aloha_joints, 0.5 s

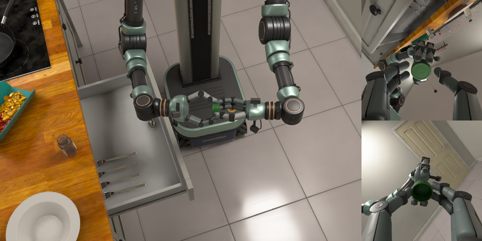R joints 11 14 92 104 -71 54, 549 -97 1051, 31 95 7, 72 -18 -67, 34, tips 0 -26 145, 12 25 147, -12 24 146. L joints 44 -10 48 79 -101 147, 557 -82 1054, -30 -95 -7, 77 -29 57, 50, tips 0 34 146, 12 -33 146, -12 -33 147. Torso joints 745. Camera 1188 -280 2265, -46 5 -89, 21 98 -6
[0.766, -0.175, 0.846, 1.379, -1.766, 2.561, 0.39, 0.000, 0.034, 0.146, 0.012, -0.033, 0.146, -0.012, -0.033, 0.147, 0.195, 0.239, 1.599, 1.814, -1.242, 0.946, 0.27, 0.000, -0.026, 0.145, 0.012, 0.025, 0.147, -0.012, 0.024, 0.146, 0.745]

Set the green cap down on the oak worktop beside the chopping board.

[0.805, -0.111, 0.796, 1.426, -1.804, 2.542, 0.40, 0.000, 0.034, 0.146, 0.012, -0.034, 0.146, -0.012, -0.033, 0.147, 0.160, 0.416, 1.602, 1.926, -1.248, 0.966, 0.15, 0.000, -0.016, 0.142, 0.012, 0.016, 0.145, -0.012, 0.017, 0.144, 0.745]
